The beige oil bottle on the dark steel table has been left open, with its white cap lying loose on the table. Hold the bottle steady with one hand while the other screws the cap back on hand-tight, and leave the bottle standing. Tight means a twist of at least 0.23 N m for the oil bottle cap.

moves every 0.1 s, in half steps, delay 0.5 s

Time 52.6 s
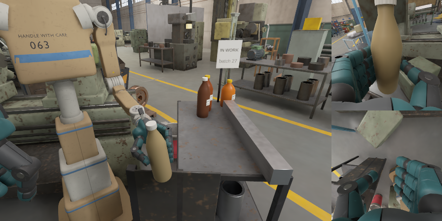C525 R418565310512599502401512501046t500462680i543534684m514534684r486534684l457534684e357509373 L491599384545515412411515457063t500546680i543457683m514457683r486457683l457457683e417569510

L549496568494462498500
L547498566494460498500
L546500565497460498500
L544504564497462498500
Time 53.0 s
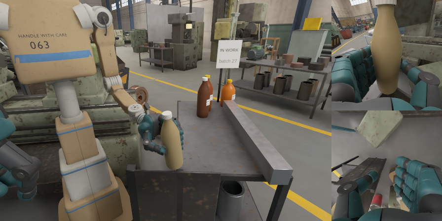C525 R418565310512599502401512501046t500462680i543534684m514534684r486534684l457534684e357509373 L502597398566512426425513435063t500546680i543457683m514457683r486457683l457457683e413569514

L541502564497462498500
L540500566495462496500
L539500570495462496500
L539500575497464498500
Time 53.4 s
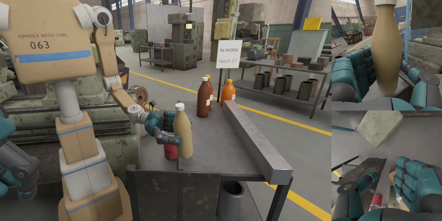C525 R418565310512599502401512501046t500462680i543534684m514534684r486534684l457534684e357509373 L513597413584509447446511417063t500546680i543457683m514457683r486457683l457457683e412569515

L537498576496464499500
L536498575494462498500
L534496577496464499500
L533494578496464499500
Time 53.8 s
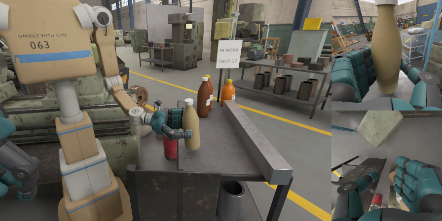C525 R418565310512599502401512501046t500462680i543534684m514534684r486534684l457534684e357509373 L524599430596506474474508404063t500546680i543457683m514457683r486457683l457457683e415569513

L533494578496466499500
L533496578496466502500
L532496580495466504500
L529494577495466504500
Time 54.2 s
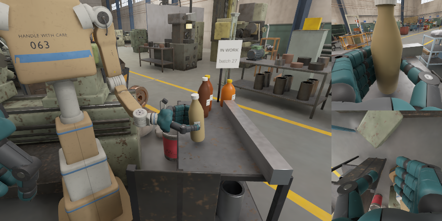C525 R418565310512599502401512501046t500462680i543534684m514534684r486534684l457534684e357509373 L531599445600505496496505400063t500546680i543457683m514457683r486457683l457457683e421568513

L528494579496466505500
L525494579496466505500
L520492579496464505500
L515494572496466505500
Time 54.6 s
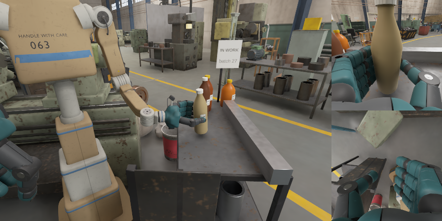C525 R418565310512599502401512501046t500462680i543534684m514534684r486534684l457534684e357509373 L539600462598507520520501402063t500546680i543457683m514457683r486457683l457457683e428567513

L511496564499470504500
L506504545499478504500
L500518520
L496518505i500508499m500509498r500509498l500509498
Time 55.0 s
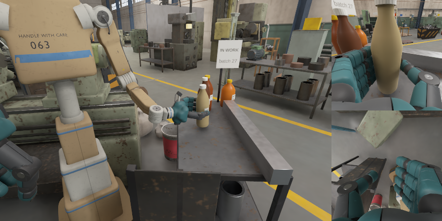C525 R418565310512599502401512501046t500462680i543534684m514534684r486534684l457534684e357509373 L544600480589511544544500410063t500546680i543457683m514457683r486457683l457457683e437565514

hold
hold
hold
L499496502
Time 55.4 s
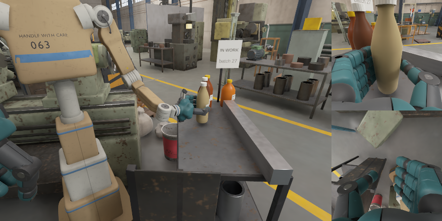C525 R418565310512599502401512501046t500462680i543534684m514534684r486534684l457534684e356509373 L546603490581515557557500418063t500546680i543457683m514457683r486457683l457457683e443563513

hold
hold
L497496500
L497500500
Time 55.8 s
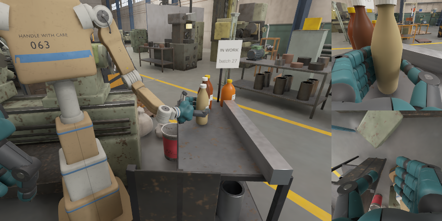C525 R418565310512599502401512501046t500462680i543534684m514534684r486534684l457534684e356509373 L546604490581514557557500418063t500547680i543458683m514458683r486457683l457458683e443563512

L497504500
L496506499
L494506501
L497504500
